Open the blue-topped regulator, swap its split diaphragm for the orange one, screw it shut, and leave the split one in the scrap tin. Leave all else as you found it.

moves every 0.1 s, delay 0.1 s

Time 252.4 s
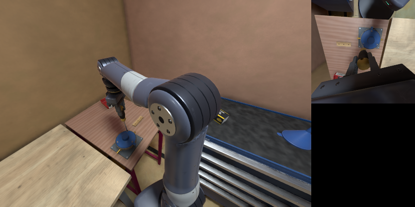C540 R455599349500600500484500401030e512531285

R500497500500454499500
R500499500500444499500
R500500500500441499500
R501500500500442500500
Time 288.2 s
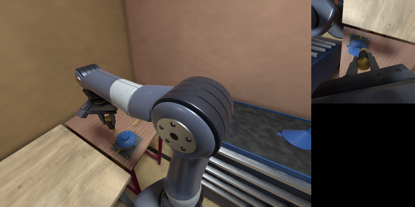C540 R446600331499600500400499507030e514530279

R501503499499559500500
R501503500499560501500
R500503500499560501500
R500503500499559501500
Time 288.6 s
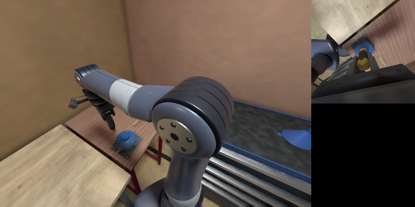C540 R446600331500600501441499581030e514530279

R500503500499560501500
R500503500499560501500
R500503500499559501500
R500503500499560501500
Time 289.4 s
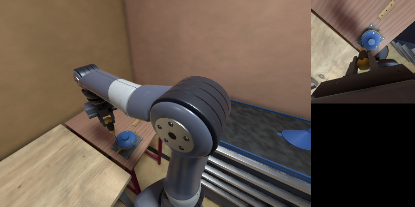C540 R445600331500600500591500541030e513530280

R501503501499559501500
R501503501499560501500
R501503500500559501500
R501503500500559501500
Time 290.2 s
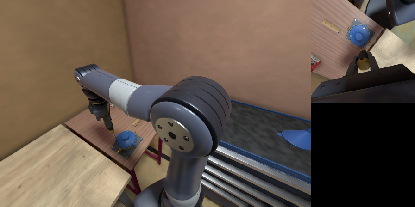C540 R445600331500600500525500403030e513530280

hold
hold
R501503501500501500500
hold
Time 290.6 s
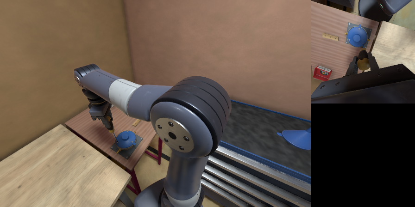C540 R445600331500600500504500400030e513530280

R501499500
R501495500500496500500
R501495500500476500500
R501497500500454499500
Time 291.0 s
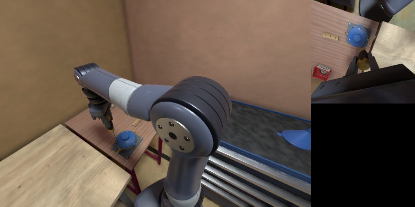C540 R446598331500600500511500401030e513530279

R501499500500444499500
R500499500500441499500
R500500500500441500500
R501500500500442500500
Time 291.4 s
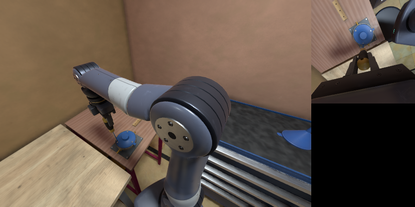C540 R445598331500600500581500441030e513530280

R501499500500441499500
R501499499500441499500
R501500499500442500500
R501500499500441500500
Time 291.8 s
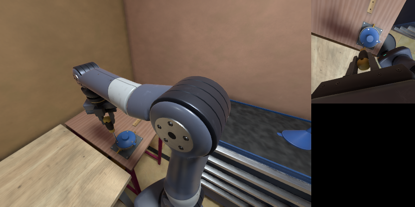C540 R445598331500600500597500525030e513530280

R501499500501441499500
R501499500501442499500
R502499500500441499500
R502500500500442499500
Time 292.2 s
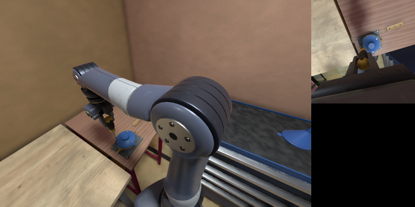C540 R445598331500600500542500591030e513530279

R501500500500442499500
R501500500500441499500
R502499500500441500500
R502499500500441500500
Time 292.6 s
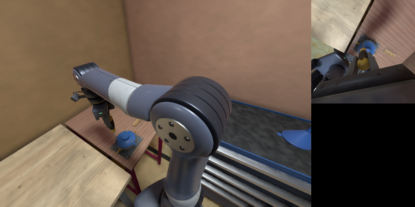C540 R446598331500600500457500590030e513530279

R501499500500441499500
R501500500501440499500
R501500500500440500500
R501500500500445500500
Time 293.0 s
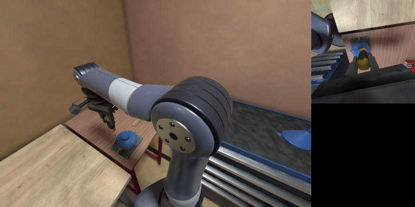C540 R446598331500600500403500523030e514530279

R501504501500467500500
R501507500500492500500
R501506500500522500500
R501504499500546500500
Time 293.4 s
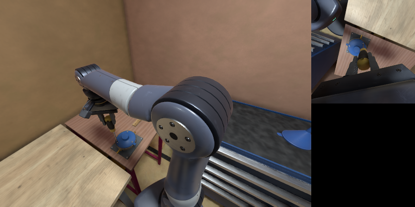C540 R446600331500600500401500489030e514530279

R501504499499557500500
R501504500499560501500
R501504500499559501500
R500504500499560501500
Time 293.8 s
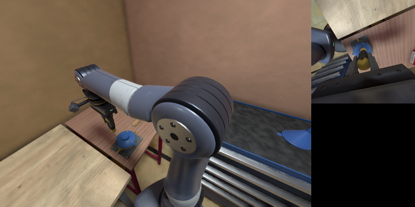C540 R446600331499600501425499566030e514530279

R500504500499560500500
R500504500499560500500
R500504500499560501500
R501504500499559501500
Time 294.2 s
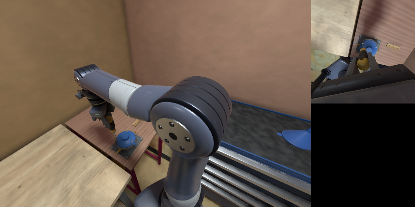C540 R445600331500600500504500600030e513530279

R500504500499560501500
R500504500499560501500
R500504500499560501500
R501504500499560501500
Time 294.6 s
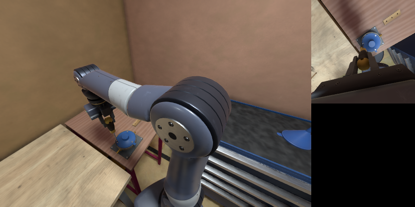C540 R445600331500600500579500561030e513530280

R501504501499560501500
R501504501500559501500
R500504500500559501500
R501504500500560501500
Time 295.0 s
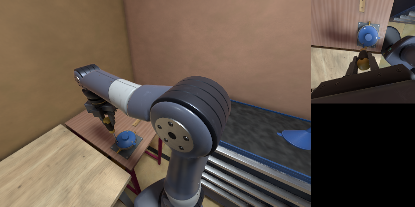C540 R445600331500600500597500477030e513530280

R501504501499560501500
R501504501499561501500
R501504501500560501500
R501504500500555501500
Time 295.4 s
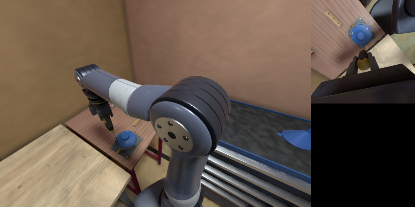C540 R445600331500600500544500410030e513530280

R501504500500535500500
hold
R501504500500503500500
hold
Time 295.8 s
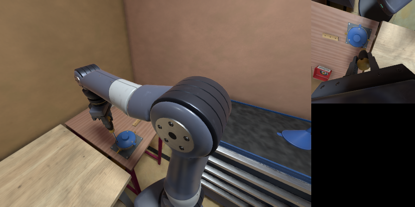C540 R445600331500600500505500400030e513530280

R501503501
R501499501
R501495500500497500500
R501494500500476499500
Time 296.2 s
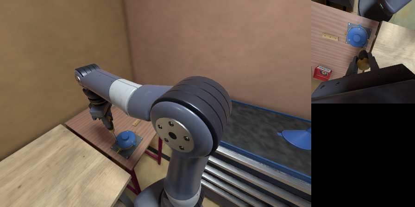C540 R446599331500600500505500400030e513530280

R500497500500454499500
R500500500500444499500
R501500500500441500500
R501499500500441500500
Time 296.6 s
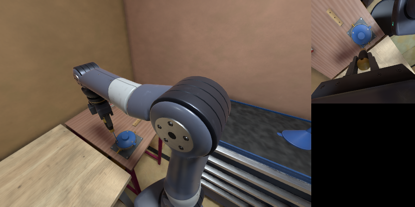C540 R445598331500600500566500425030e513530280

R501499500500441499500
R500499499500442499500
R500500499500442500500
R501500499500441500500
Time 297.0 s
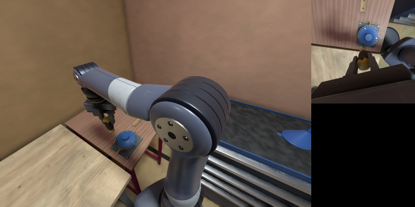C540 R445598331500600500600500492030e513530280

R502499500501441499500
R501499500501442499500
R501500500500441499500
R502500500500442499500
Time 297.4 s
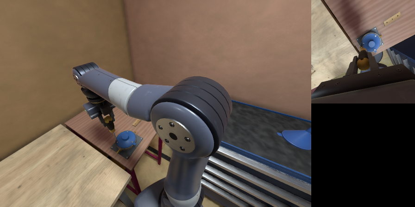C540 R445598331500600500561500579030e513530279

R502500500500441499500
R501499499500441499500
R501499500500442499500
R502499500500441500500
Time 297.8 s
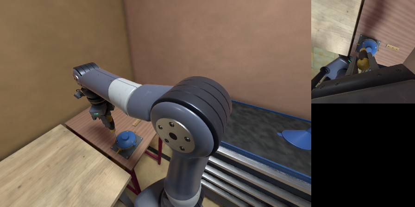C540 R446598331500600500478500598030e513530279

R502500500500441500500
R501500500500441499500
R501500500501441499500
R501499501500443500500
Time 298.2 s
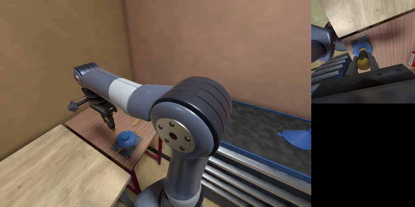C540 R446598331501600500411501545030e513530279

R501500501500445500500
R501504500500466500500
R501507499500491500500
R501505500500522500500
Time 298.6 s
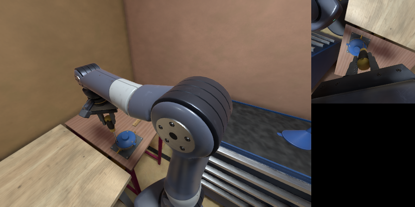C540 R446600331500600500401500484030e514530279

R501503500500546500500
R501503500499557500500
R501503500499559501500
R501503499499561501500
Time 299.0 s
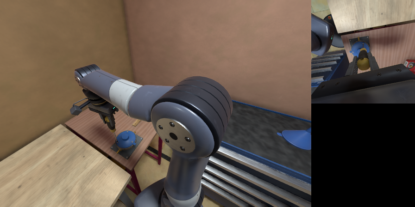C540 R446600331500600500412500547030e513530279

R500503499500561500500
R500503500499560500500
R501503500499559501500
R501503500499560501500
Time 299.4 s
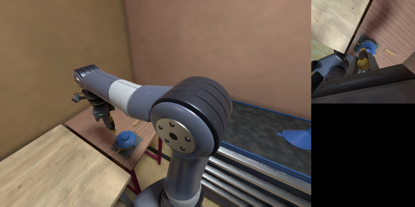C540 R446600331500600500481500598030e513530279

R500503500499560501500
R500504501499560501500
R500504500499561501500
R500504500499560501500
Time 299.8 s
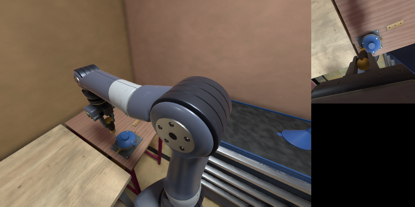C540 R445600331500600500564500577030e513530280

R501504501499560501500
R501504501499560501500
R501504501500561501500
R501504500500561501500
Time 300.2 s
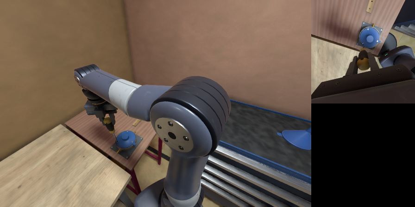C540 R445600331500600500600500500030e513530280

R501504501500560501500
R501504501499560501500
R501504501499560501500
R501504500500559501500
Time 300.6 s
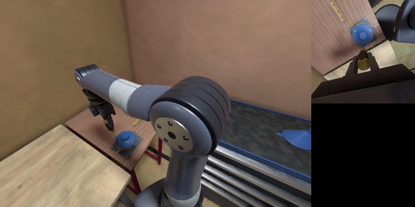C540 R445600331500600500563500422030e513530280

R501504500500555501500
R501504500500535500500
R501504501500514500500
hold
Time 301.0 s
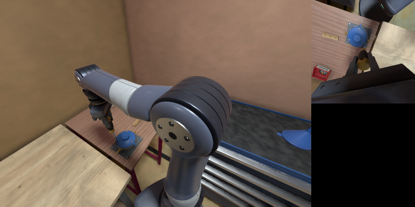C540 R446600331500600500505500400030e513530280

hold
R501499500
R501495500500497500500
R501494500500476499500
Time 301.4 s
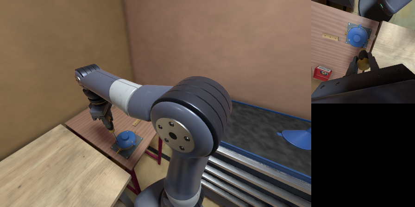C540 R446600331500600500505500400030e513530280

R500497500500454499500
R500499500500445499500
R500499500500443500500
R501499500500441500500
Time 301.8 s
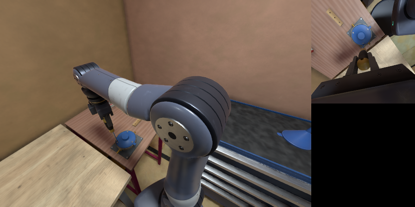C540 R446598331500600500566500425030e513530280

R501500500500441499500
R501500499500441499500
R501500499500442499500
R501499499500441500500
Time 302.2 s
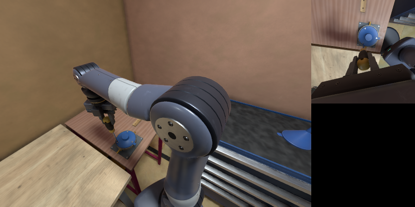C540 R445599331500600500600500503030e513530280

R501499500500440500500
R501500500500442499500
R501500500501442499500
R501499500501441499500
